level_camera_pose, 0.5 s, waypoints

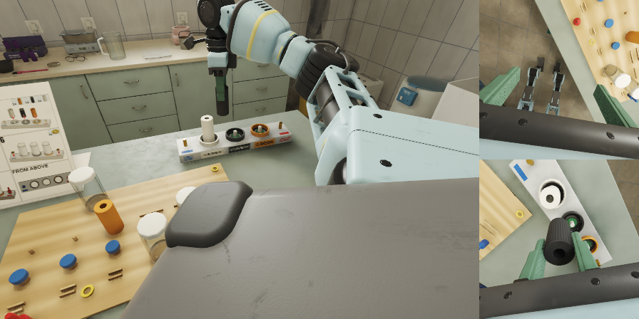R -52 296 659, 1 100 -1, 6 1 100, 37. L -299 183 60, 0 100 0, 34 0 94, 110. Base. Head -70 40. Camera 501, 0 64 77, 100 0 0
R487574415501600499506501600037 L425546265500600500534500594110 B500500500 E500500

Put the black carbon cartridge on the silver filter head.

R493589422501600500506500600029
